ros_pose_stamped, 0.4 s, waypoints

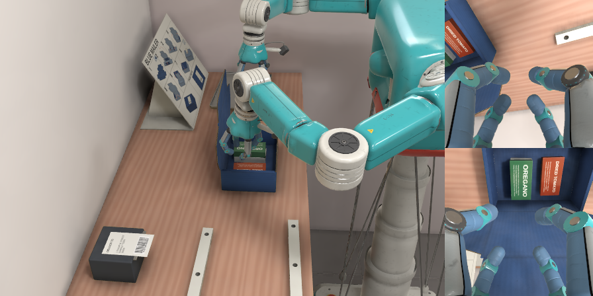R 475 -78 1167, 5 0 -100, 72 69 4, 55, tips 0 -37 123, 30 0 123, 0 31 124, -31 0 124. L 494 221 1133, 16 -17 -97, -36 91 -22, 30, tips 0 23 121, 21 0 121, 0 -21 121, -21 0 121. Base. Camera 411 1330 1928, 9 -81 -58, -100 -8 -4
right_pose: {position: {x: 0.4754, y: -0.0779, z: 1.1670}, orientation: {x: 0.394, y: 0.919, z: 0.011, w: 0.023}}
right_gripper: {position: 0.0545}
right_thumb: {thumb_x: 0.0000, thumb_y: -0.0366, thumb_z: 0.1233}
right_index: {index_x: 0.0305, index_y: 0.0000, index_z: 0.1235}
right_middle: {middle_x: 0.0000, middle_y: 0.0313, middle_z: 0.1236}
right_ring: {ring_x: -0.0313, ring_y: 0.0000, ring_z: 0.1235}
left_pose: {position: {x: 0.4945, y: 0.2214, z: 1.1333}, orientation: {x: -0.189, y: 0.975, z: -0.098, w: 0.065}}
left_gripper: {position: 0.0301}
left_thumb: {thumb_x: 0.0000, thumb_y: 0.0225, thumb_z: 0.1215}
left_index: {index_x: 0.0209, index_y: 0.0000, index_z: 0.1208}
left_middle: {middle_x: 0.0000, middle_y: -0.0209, middle_z: 0.1208}
left_ring: {ring_x: -0.0212, ring_y: 0.0000, ring_z: 0.1208}
base: {forward: 0.0000, left: 0.0000, turn_left: 0.000}

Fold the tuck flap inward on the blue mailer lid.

right_pose: {position: {x: 0.4817, y: -0.0812, z: 1.2031}, orientation: {x: 0.394, y: 0.918, z: 0.015, w: 0.035}}
right_gripper: {position: 0.0203}
right_thumb: {thumb_x: 0.0000, thumb_y: -0.0186, thumb_z: 0.1193}
right_index: {index_x: 0.0083, index_y: 0.0000, index_z: 0.1165}
right_middle: {middle_x: 0.0000, middle_y: 0.0078, middle_z: 0.1167}
right_ring: {ring_x: -0.0078, ring_y: 0.0000, ring_z: 0.1166}
left_pose: {position: {x: 0.5057, y: 0.2212, z: 1.1202}, orientation: {x: -0.068, y: 0.979, z: -0.159, w: 0.104}}
left_gripper: {position: 0.0339}
left_thumb: {thumb_x: 0.0000, thumb_y: 0.0235, thumb_z: 0.1238}
left_index: {index_x: 0.0233, index_y: 0.0000, index_z: 0.1233}
left_middle: {middle_x: 0.0000, middle_y: -0.0233, middle_z: 0.1233}
left_ring: {ring_x: -0.0236, ring_y: 0.0000, ring_z: 0.1233}
